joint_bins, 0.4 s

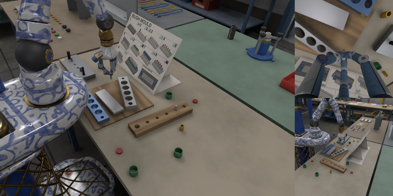R joints -33 26 -29 134 28 26 -91, 387 36 99, 1 -1 -100, 32 95 -1, 4, tips 0 -9 145, 7 4 146, -10 6 146. Torso joints 577. Base. Camera -172 -701 707, 58 50 -64, 68 -73 3

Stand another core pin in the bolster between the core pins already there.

70 135 128 115 126 136 189 4 128 128 128 128 128 128 128 128 128 128 128 128 128
